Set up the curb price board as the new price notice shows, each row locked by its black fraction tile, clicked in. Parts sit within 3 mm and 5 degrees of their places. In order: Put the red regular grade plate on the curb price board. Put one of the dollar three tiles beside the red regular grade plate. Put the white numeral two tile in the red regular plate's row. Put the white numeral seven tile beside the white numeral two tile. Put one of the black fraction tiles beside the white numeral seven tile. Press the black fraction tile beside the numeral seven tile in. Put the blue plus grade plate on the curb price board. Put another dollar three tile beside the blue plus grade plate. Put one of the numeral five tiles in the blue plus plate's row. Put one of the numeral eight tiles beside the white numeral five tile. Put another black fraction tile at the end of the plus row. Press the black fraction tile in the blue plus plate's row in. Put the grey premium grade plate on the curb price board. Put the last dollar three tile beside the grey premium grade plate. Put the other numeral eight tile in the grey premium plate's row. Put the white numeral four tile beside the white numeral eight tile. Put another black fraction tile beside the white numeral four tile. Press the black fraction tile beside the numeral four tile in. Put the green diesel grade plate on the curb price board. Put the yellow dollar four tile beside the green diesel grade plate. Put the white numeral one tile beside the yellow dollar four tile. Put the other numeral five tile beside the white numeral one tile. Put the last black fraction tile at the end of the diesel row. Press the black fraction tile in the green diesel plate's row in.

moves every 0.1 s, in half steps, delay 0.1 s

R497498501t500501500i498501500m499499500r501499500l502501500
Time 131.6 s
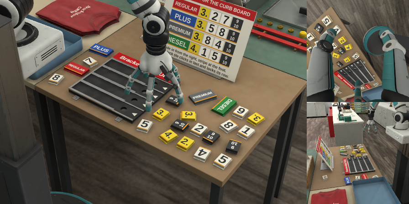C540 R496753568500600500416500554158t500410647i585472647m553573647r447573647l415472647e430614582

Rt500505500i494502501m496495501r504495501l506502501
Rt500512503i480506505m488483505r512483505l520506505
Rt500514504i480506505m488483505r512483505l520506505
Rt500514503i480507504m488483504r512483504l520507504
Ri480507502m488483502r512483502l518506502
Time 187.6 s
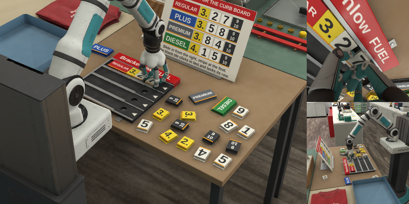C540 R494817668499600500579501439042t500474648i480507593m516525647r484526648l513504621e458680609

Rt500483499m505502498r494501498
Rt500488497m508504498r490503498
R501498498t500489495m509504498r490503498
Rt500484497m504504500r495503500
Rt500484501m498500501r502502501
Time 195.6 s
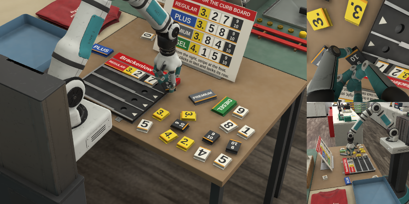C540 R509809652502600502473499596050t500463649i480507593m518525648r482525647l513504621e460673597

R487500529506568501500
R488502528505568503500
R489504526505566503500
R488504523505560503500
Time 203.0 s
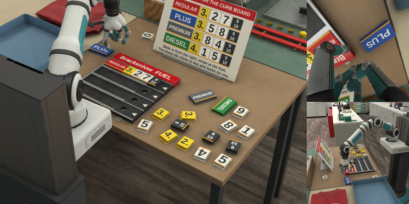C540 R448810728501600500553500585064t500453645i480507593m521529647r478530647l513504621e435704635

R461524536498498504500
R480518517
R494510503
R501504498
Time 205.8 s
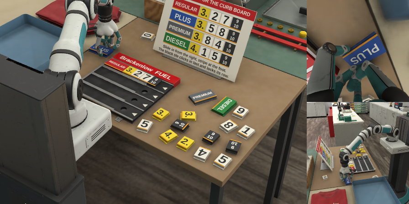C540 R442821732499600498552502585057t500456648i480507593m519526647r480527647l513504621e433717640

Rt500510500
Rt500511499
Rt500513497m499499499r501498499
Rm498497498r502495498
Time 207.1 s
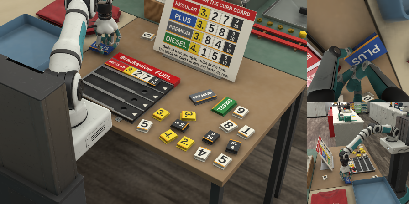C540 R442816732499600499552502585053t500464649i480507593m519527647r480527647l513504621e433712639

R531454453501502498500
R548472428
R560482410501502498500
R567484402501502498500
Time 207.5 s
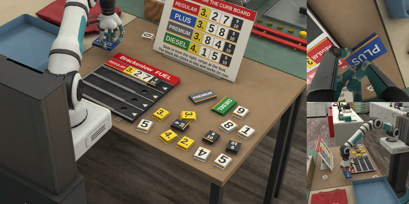C540 R450808721500600500553500585053t500464649i480507593m519527647r480527647l513504621e437695630

R568486400501504498500
R566488399501504498500
R566490399501502498500
R568492400501502498500
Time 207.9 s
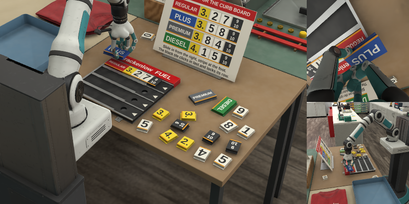C540 R463806702501600501555499584053t500464649i480507593m519527647r480527647l513504621e441684620

R568496400501504498500
R566500399501504498500
R566504399501502498500
R568506400501502498500
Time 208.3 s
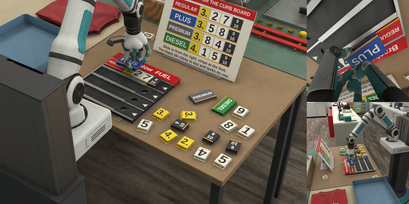C540 R478805680502600503557497582053t500464649i480507593m519527647r480527647l513504621e447675608

R568506400501504498500
R565510401501504498500
R562514406500502496500
R558516415500502496500
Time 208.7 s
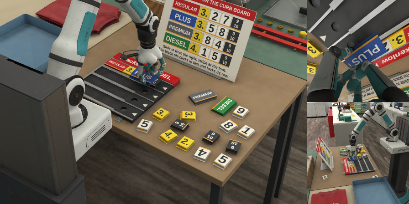C540 R494808656503600504559495581053t500464649i480507593m519527647r480527647l513504621e454669596

R544516433501502498500
R528514454
R514510478
R505506491
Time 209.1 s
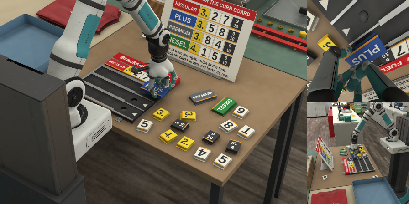C540 R503811644505600505559493580053t500464649i480507593m519527647r480527647l513504621e458669593

hold
hold
hold
hold
hold
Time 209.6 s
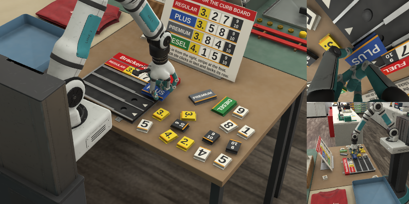C540 R503812643505600504559494580053t500464649i480507593m519527647r480527647l513504621e458669593

R498500499
hold
hold
R501498498
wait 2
R500506500500502500500
R500514500498504499500
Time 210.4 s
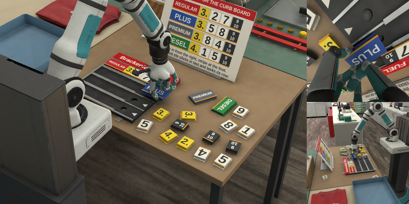C540 R503812643505600504559494580053t500464649i480507593m519527647r480527647l513504621e458670593

R500514500
R501510498
R501506498
R499502497
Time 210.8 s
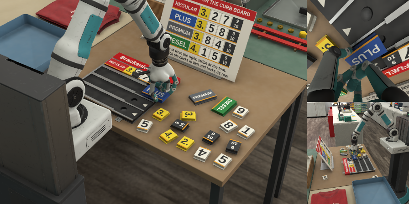C540 R503816644505600503560494579053t500464649i480507593m519527647r480527647l513504621e459671596

R497500496500498500500
R496498495499496502500
R497500496495496504500
R501502498494500508500
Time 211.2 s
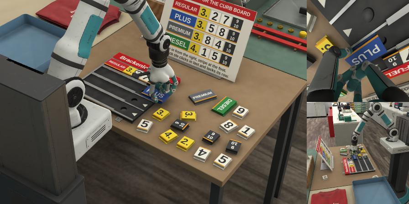C540 R502816643505600503559495580053t500464649i480507593m519528647r480527647l513504621e459671596

R501502498495500506500
hold
hold
Rt500493499m503504500r498504500
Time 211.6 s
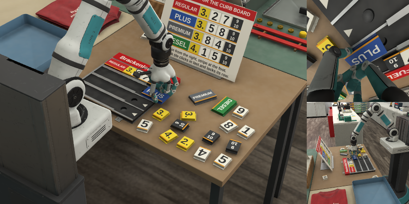C540 R502816643501600499559500581053t500464649i480507593m518528647r479527647l513504621e461673597

Rt500495498
R499498497t500495498m503503499r498503499
Rt500491500m503504500r498503500
Rt500495500m502502500r499501500
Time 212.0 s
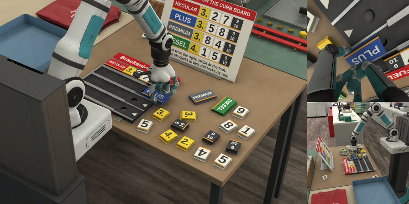C540 R502816643501600499559500581063t500457648i480507593m521531647r477530647l513504621e461673597

Rt500499500m501501500
Rt500504499m500499500
Rt500505500m500499500r500501500
Rt500504500
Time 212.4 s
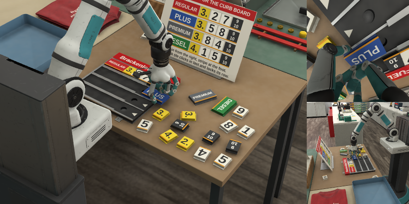C540 R502816643501600499559500581064t500457647i480507593m522532647r477531647l513504621e461673597

Rt500502500
Rt500501499
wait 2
R501488498
R499476497500502500500
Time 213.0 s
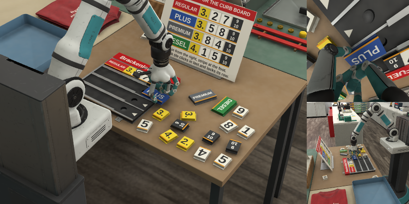C540 R502816643501600499559500581063t500459646i480507593m522532647r477531647l513504621e460672597

R500468496500506500500
R500468491500514500500
R500476482502530501500
R499486475502548501500
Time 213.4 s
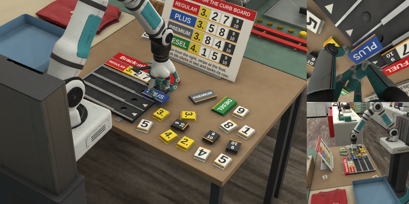C540 R502810641501600500569499573063t500459646i480507593m522532647r477531647l513504621e458669593

R502494470500560500500
R503496468500566500500
R501496464502568501500
R501496464502568501500
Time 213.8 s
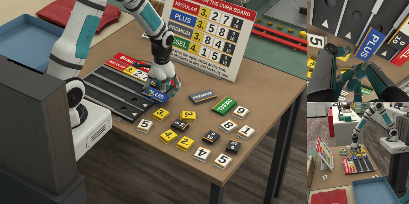C540 R503809636501600500592499538063t500459646i480507593m522531647r477531647l513504621e457668590

R501498464501568503500
R501500467501568503500
R502500465499568502500
R502502465500568500500
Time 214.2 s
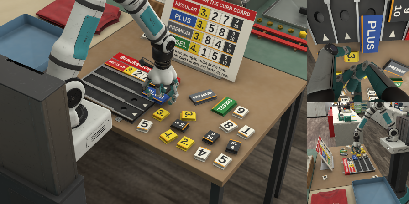C540 R503809628499600500598501481063t500459646i480507593m522531647r477531647l513504621e457666585

R500506466500564500500
R500512470499558502500
R500516478499544502500
R499520484500530500500
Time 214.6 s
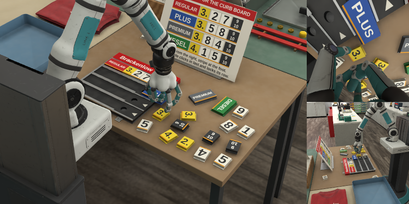C540 R503812622499600501581502442063t500459646i480507593m522531647r477531647l513504621e459666584

R500516491500516500500
R500512496
hold
hold
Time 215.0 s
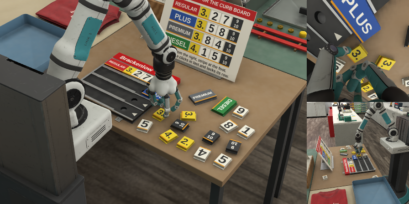C540 R503815621498600501577502436063t500459646i480507593m522531647r477531647l513504621e460667585

hold
R499510497
R499522497
R501526498
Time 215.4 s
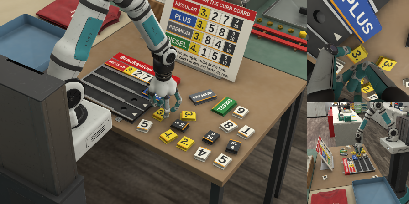C540 R503817620499600501577502436063t500459646i480507593m522531647r477531647l513504621e462668586

R500524500501502498500
R498518499
R497512496
R499504497
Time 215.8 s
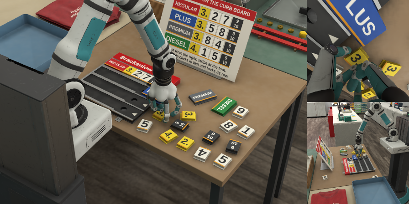C540 R503821621499600501577501436063t500459646i480507593m522531647r477531647l513504621e464670588

hold
hold
Rt500515502m497495500r504495500
hold
Rt500517500
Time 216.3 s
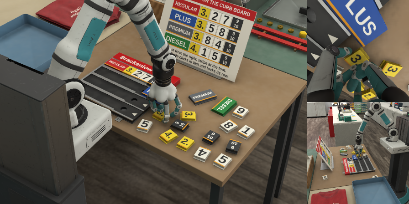C540 R503821621499600501577501436055t500467648i480507593m521529647r478529647l513504621e464670588

Rt500510498
Rt500514495m498497499r502497498
Rt500518493m498495499r502495498
Rt500521490m497493497r503492496
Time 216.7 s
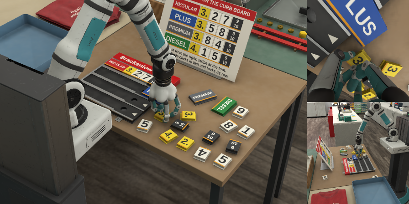C540 R503821621499600501577501436048t500477648i480507593m520530648r480530647l513504621e464670588

Rt500522488m497489496r503488495
Rt500522487m496485495r504483494
Rt500522486m496481494r503480494
hold
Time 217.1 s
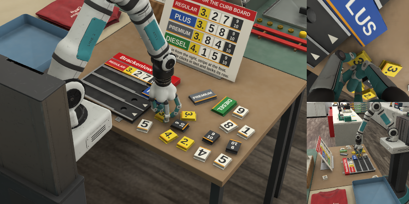C540 R503821621499600501577501436047t500479647i480507593m520531647r480531647l513504621e464670588

hold
R501480498
R500460500
R504444505503498499500
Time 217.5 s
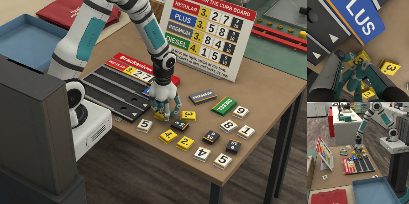C540 R503817621499600501577501436047t500478647i480507593m519530647r480530647l513504621e462668586

R515444515
R534464534503496495500
R547490549505494491500
R544508545506494492500
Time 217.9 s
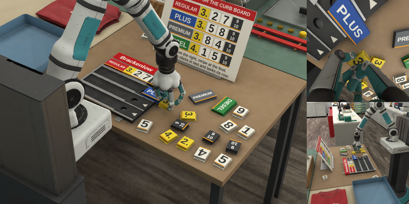C540 R510810628503600504579500438047t500478647i480507593m519530647r480530647l513504621e460667585

R533514533505496494500
R519512516
R507508504
R501504498
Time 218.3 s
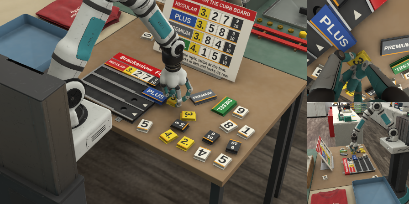C540 R515813633505600506580499440047t500478647i480507593m519530647r480530647l513504621e463670588

hold
hold
R498506499501498498500
R498514499501496498500
R496516500
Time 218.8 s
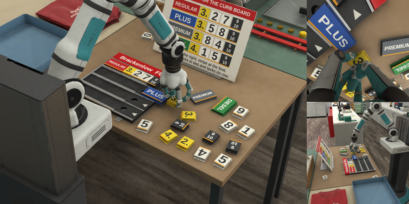C540 R515814633506600506580499440047t500478647i480507593m519530647r480530647l513504621e464671589

R495512502
R487506507
R480500512
R469498520
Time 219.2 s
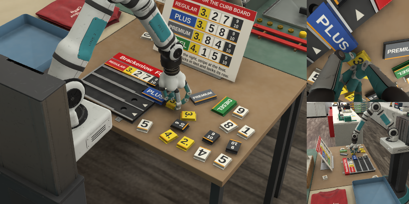C540 R513817634506600506581499441047t500478647i480507593m519530647r480530647l513504621e464671591

R462498525
R458498530
R458498530
R458498528
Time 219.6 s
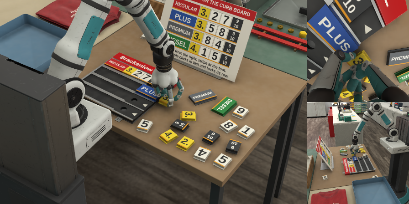C540 R505816640506600506581498441047t500478647i480507593m519530647r480530647l513504621e460671594

R459498526
R462500525
R467502521
R472500515
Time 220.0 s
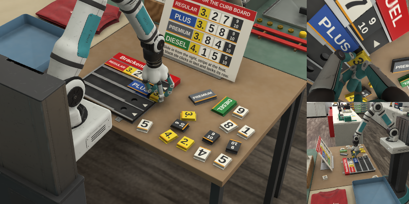C540 R497817646506600506581498441047t500478647i480507593m519530647r480530647l513504621e457670596

R477500510499500502500
R480500512495500504500
R479502514492500507500
R475504518493500505500
